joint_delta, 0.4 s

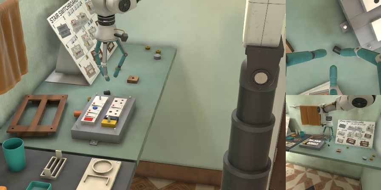R joints 53 53 -76 109 64 -82 22, 510 -266 81, 0 0 -100, 84 55 0, 31, tips 0 -22 199, 19 11 199, -19 11 199. Torso joints 519. Base. Camera 88 1057 779, 19 -85 -49, -98 -21 -1

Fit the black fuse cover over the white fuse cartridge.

R482489492476481523494499t500500500i500500500m500499500 B500500500
